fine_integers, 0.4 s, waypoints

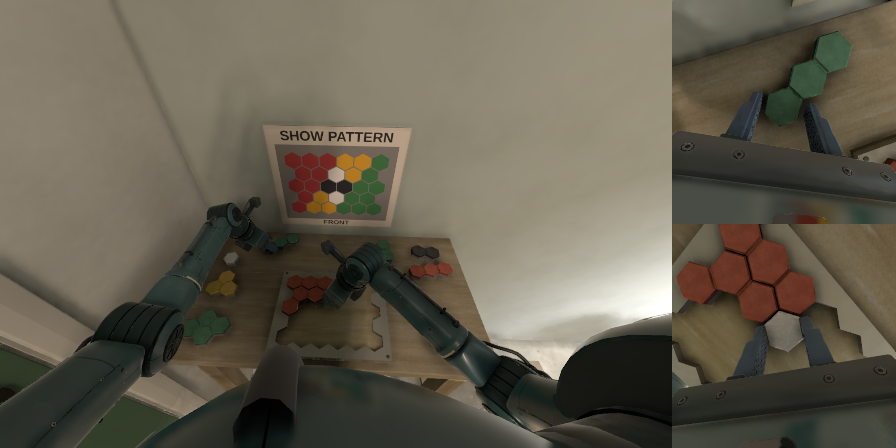R 441 -74 33, 27 27 -92, 71 -70 0, 39. L 653 96 28, 31 -30 -90, -69 -72 0, 50. Base. Head -11 44. Camera 110 -16 606, 71 -14 -69, -20 -98 0
44142,-7393,3318,-27160,-11382,-5388,3875,65285,9611,2845,27013,-10859,6178,5005,0,0,0,-1977,7607

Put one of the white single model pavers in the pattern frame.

44142,-7393,3118,-27149,-11515,-5208,2986,65284,9611,2545,26955,-10964,6170,5005,-6,8,1,-1975,7606
